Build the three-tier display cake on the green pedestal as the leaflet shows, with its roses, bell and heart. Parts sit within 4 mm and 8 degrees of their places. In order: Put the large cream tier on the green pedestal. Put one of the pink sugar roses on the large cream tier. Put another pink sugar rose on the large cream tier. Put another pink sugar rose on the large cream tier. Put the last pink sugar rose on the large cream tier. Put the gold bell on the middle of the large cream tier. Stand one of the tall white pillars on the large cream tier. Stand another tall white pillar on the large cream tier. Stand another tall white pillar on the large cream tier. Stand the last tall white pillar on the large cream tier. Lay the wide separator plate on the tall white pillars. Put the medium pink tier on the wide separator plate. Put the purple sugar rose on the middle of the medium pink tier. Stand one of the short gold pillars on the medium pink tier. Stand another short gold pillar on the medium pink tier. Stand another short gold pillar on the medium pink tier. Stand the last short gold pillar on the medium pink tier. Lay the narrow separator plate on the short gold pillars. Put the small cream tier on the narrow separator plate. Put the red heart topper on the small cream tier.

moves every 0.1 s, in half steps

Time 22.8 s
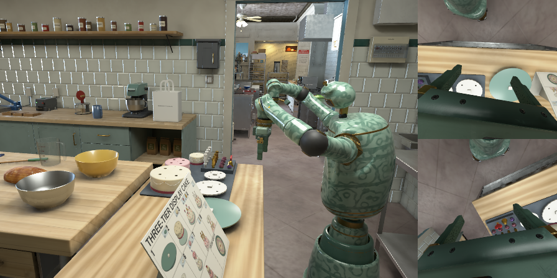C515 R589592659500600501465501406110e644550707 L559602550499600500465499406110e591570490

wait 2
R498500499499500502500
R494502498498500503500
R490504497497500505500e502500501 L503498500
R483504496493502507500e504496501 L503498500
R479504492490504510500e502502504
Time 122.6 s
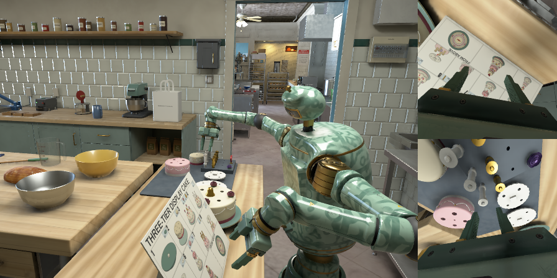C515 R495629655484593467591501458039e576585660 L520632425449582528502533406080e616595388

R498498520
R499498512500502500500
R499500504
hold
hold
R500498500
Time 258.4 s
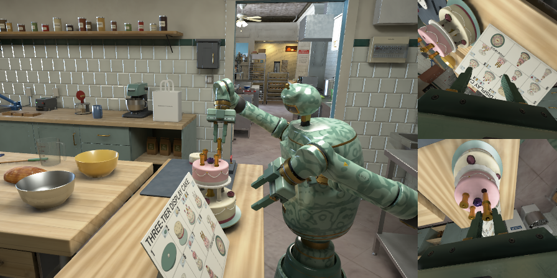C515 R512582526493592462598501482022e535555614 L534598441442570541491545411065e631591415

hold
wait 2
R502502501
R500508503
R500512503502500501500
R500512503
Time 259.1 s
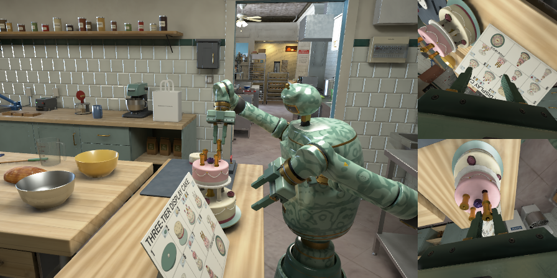C515 R512584527492592463598501482022e534556615 L534598441442570541491545411065e631591415

R500512500
R500512500
R500512503
R500510503
hold
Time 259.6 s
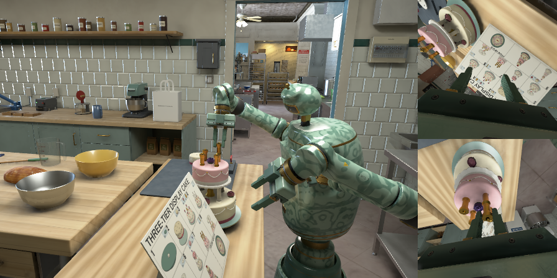C515 R512587527492593463598501482022e534558615 L534598441442570541491545411065e631591415

hold
hold
R500512500
R500524500
R502528501
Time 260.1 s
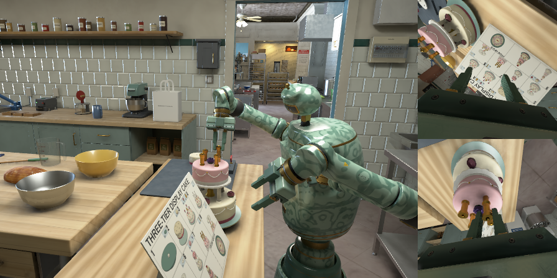C515 R512591527492593463598501482022e533559616 L534598441442570541491545411065e631591415

R502526501
R502520501
R502512501500500500514
R500506500
hold
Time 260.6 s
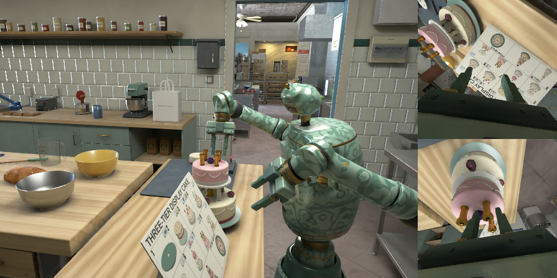C515 R512595527492593463598501482036e532562617 L534598441442570541491545411065e631591415

hold
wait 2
R502490501
R502482501
R503472500
R502470504
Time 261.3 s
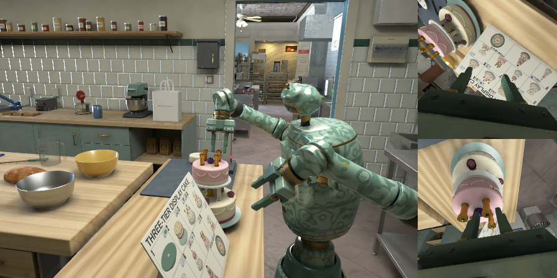C515 R512591527492593463598501482036e533560616 L534598441442570541491545411065e631591415

R500494527
R499524553497500500500
R500542576494500501500
R500548589494500501503
R501552592496500499500
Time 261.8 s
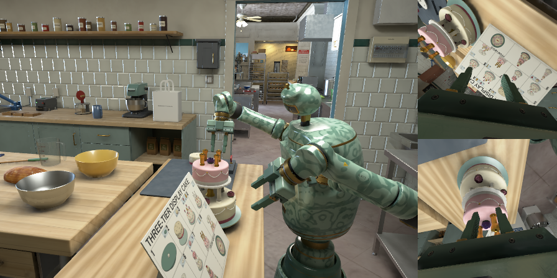C515 R511596539491591460598502482037e534567633 L534598441442570541491545411065e631591415

R501554592496500499500
R500554593496500499500
R500552593496500499500
R500552593496500502500
R501552592496500502500
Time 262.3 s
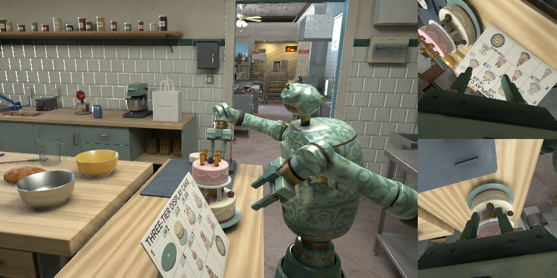C515 R511612567491589455598501482039e544582657 L534598441442570541490545411065e631591415

R499552590496500499500
R499552590496500499500
R501552592497500500500
R500552593497500500503
R498552592496500499500
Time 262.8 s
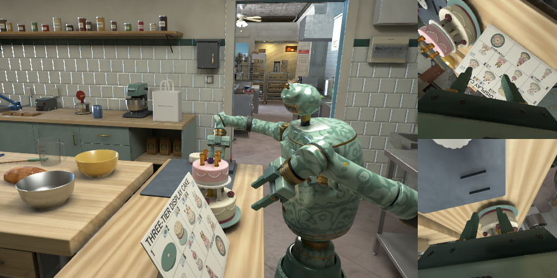C515 R511626592490586451598501482042e562593675 L534598441442570541490545411065e631591415

R498550592494500501500
R499550590494500501500
R500550589
R501544582497500500500
R500536569497500500500
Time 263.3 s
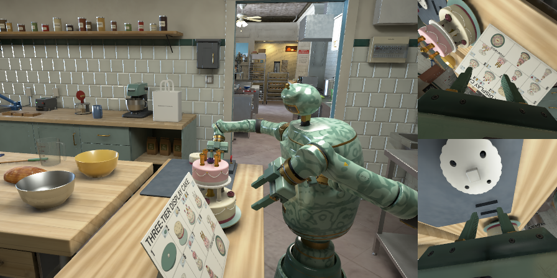C515 R510640616490584446598500483042e579597683 L534598441442570541491545411065e631591415

R500528549497500500500
R500518532
R500510520
R501506513
hold
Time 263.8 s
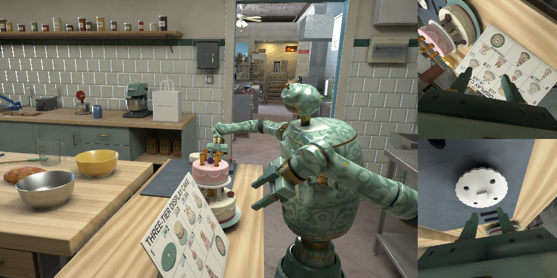C515 R510645625490583445598500483042e583597684 L534598441442570541491545411065e631591415

hold
hold
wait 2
R498512506
R497526510498498499500
R497530508
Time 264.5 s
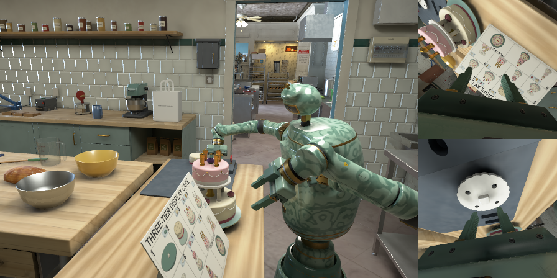C515 R510648626491583444599499483042e583598684 L534598441442570541491545411065e631591415

R499528502
R500524500
R502518501
R502512501
R500508500
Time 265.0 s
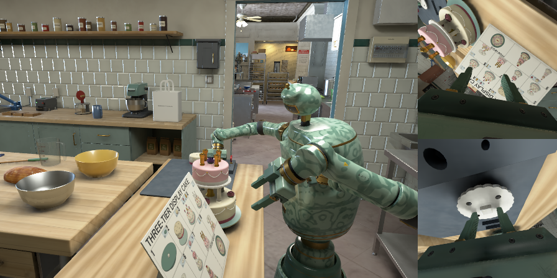C515 R510654626491583444599499484042e582599683 L534598441442570541491544411065e631591415

hold
hold
R503500500500500500460
R503500500500500500460
R500498500500500500469
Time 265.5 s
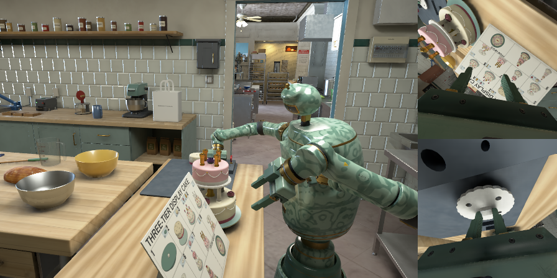C515 R510654626491583444599499483023e582600683 L534598441442570541491544411065e631591415

R500498500
hold
hold
R500490500
R501476498
R500454493e499482502
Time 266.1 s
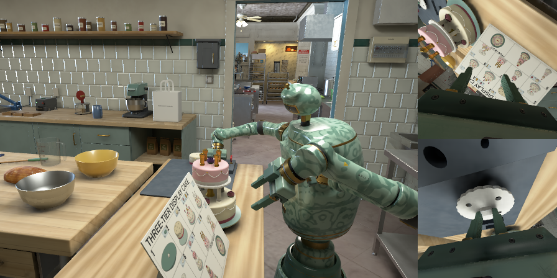C515 R510652626491583444599499483023e583599684 L534598441442570541491544411065e631591415

R500432486
R499410477
R499398470
R498396462
R497402449
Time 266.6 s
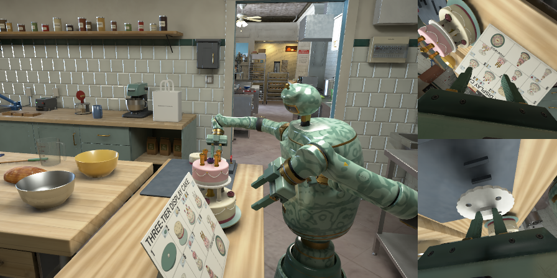C515 R509628619491583445599500483023e579594683 L534598441442570541491544411065e631591415

R496412433
R495424420
R495436408e439476471
R494446402e437474465
R494448402e434468455
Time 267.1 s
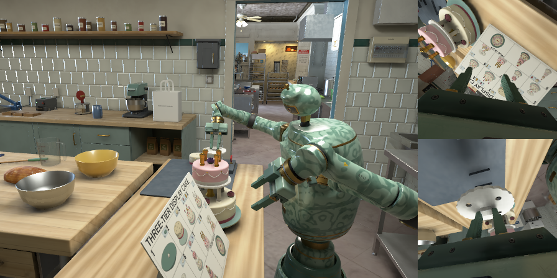C515 R508610600491583445599499483023e563588675 L534598441442570541491544411065e631591415

R494448402497502500500
R495450400
R495450400
R494448402
R494448402
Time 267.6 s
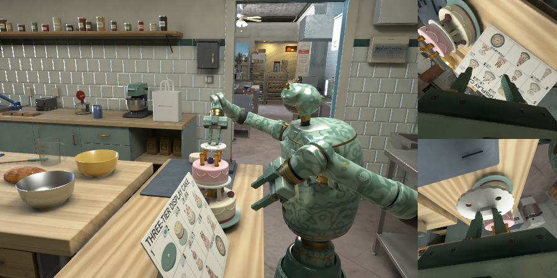C515 R506595570491583445598499483023e546578659 L534598441442570541491544411065e631591415

R495450400
R495448400
R494448402
R492448401
R492448401
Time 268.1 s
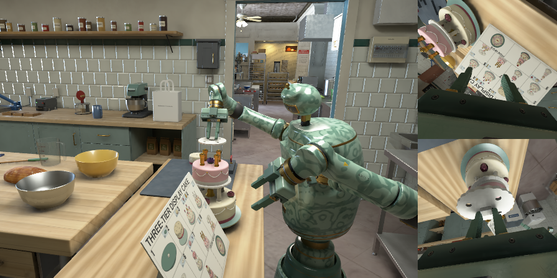C515 R505582543491583445598499483023e535565635 L534598441442570541491544411065e631591415

R494452402499502502500
R495472410
R495494425
R494512454
R495522479
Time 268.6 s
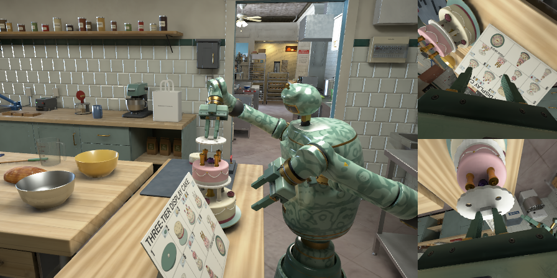C515 R504577521490583446598500482023e533560615 L534598441442570541491545411065e631591415

R498522496
R502514501
R502506501
hold
hold
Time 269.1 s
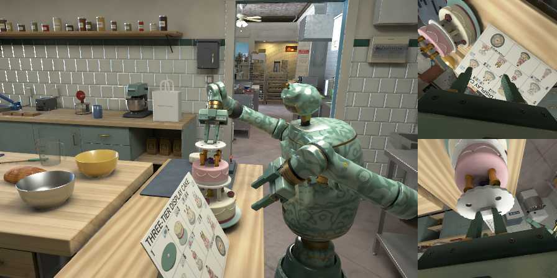C515 R503580520490583445598500482023e532562615 L534598441442570541491545411065e631591415

hold
hold
R502506501
R502514501
R500522503e499506509
R500524503
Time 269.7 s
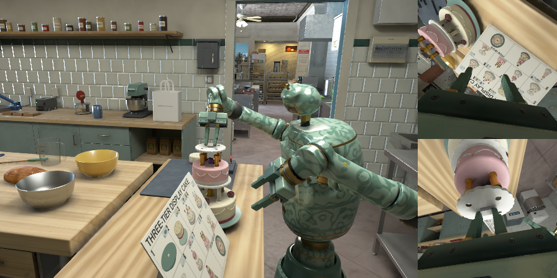C515 R503584521490583445598500482023e531563616 L534598441442570541491545411065e631591415

R502520501
R503514500
R502510501
R502508501
hold
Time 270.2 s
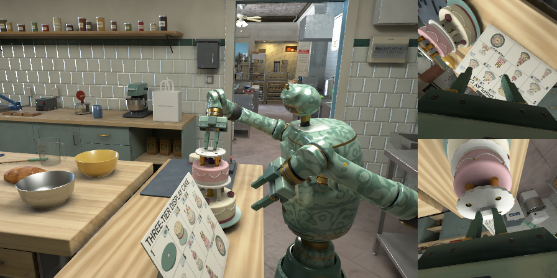C515 R504587521490583445598500482023e531565617 L534598441442570541491545411065e631591415

hold
R500502500
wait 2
R501500498
R502500497500502500500
hold
R503500500500500500514
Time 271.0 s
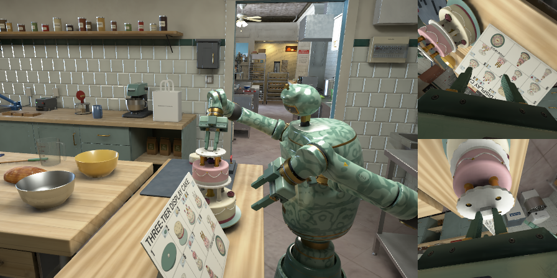C515 R504587520490583445598500481023e531565617 L534598441442570541491545411065e631591415

hold
hold
hold
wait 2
R500494500
R500488500
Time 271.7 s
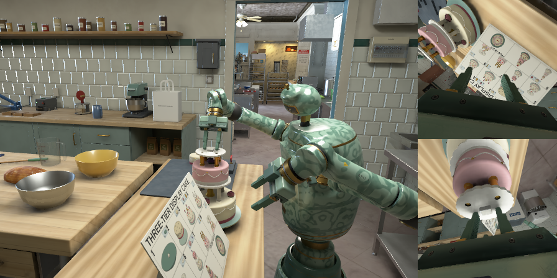C515 R504587520490583445598500481037e531565617 L534598441442570541491545411065e631591415

R502482501
R501478506500500500503
R499476526500504500500
R494480550500510500506
R491498577503514500500
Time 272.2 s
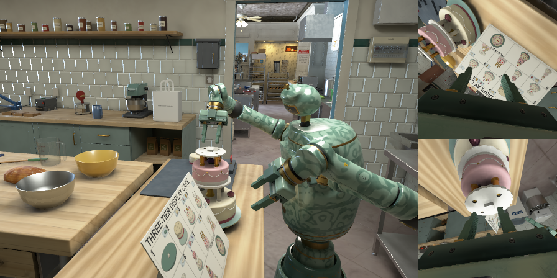C515 R503582528487583446597500476044e532562621 L534598441442570541491545411065e631591415

R489520595504516498505
R486530603502518497500
R484534604503518495505
R487536604505518496500
R487536604504518498505
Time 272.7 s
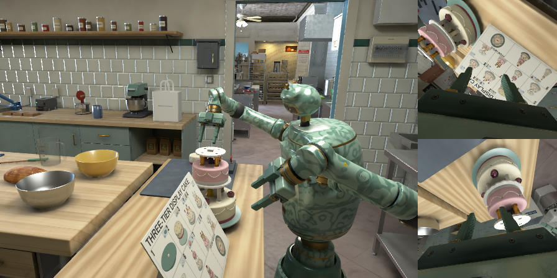C515 R499590555480585451592499460060e538567643 L534598441442570541490545411065e631591415

R487534604504518498500
R487534604505516496505
R487534601505516496500
R486536603505518496505
R487534604502518497500e550522558
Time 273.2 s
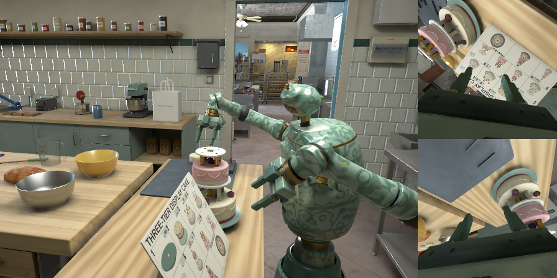C515 R494599584474587457584498446069e549575662 L534598441442570541491545411065e631591415

R488534602502518497505e548516549
R488532602504518498500
R486534603504518498505
R486534603504518498500
R487534604504518498504
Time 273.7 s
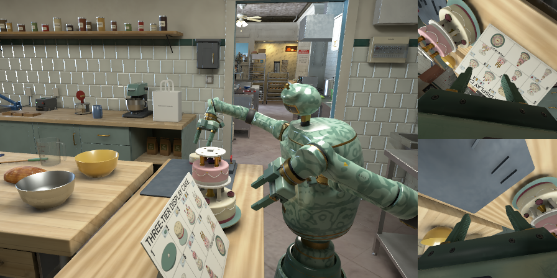C515 R491609612469588464574498432083e562581674 L534598441442570541491545411065e631591415

R488532602504518498500
R488532602504520498505
R488532602505520496500
R487532604504518498505
R487534604504518498500
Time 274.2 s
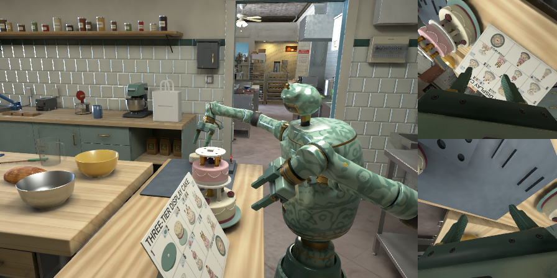C515 R487618640466590472561498421093e572586680 L534598441442570541491545411065e631591415

R488532602504518498505
R488532602504518498500
R486532603504518498505
R487532604504518498500
R488534602504520498504e500502500
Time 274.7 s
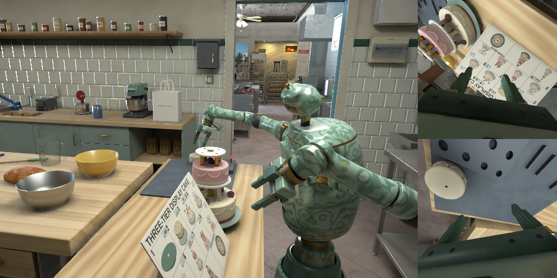C515 R483627668464591480547499412107e575589681 L534598441442570541491545411065e631591415

R488536600504520498500e497502498
R487538594503516500503
R490546576503514500500
R492550553504510501500
R496544529504506501500
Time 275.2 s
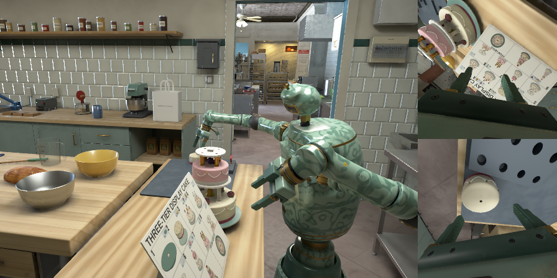C515 R481640689464592487535500406110e573591680 L534598441442570541491544411065e631591415

R498532513
R498520503
R500512500
R501506498
hold
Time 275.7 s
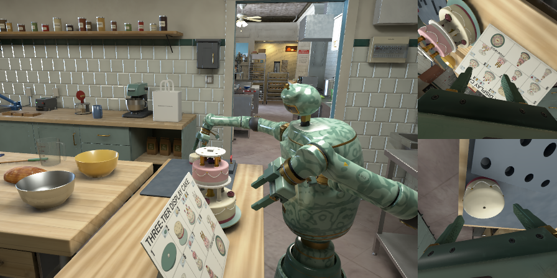C515 R480644689463592487535501406110e572593680 L534598441442570541491544411065e631591415

hold
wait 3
R495512504
R490526507498500499500
R492540504
R497546500
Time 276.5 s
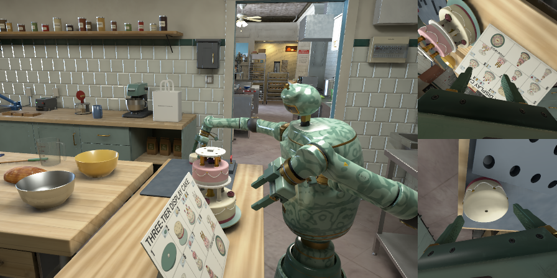C515 R479649690464592486535500406110e570595679 L534598441442570541491544411065e631591415

R502542501
R502532501
R500522500
R500512500
R502506501
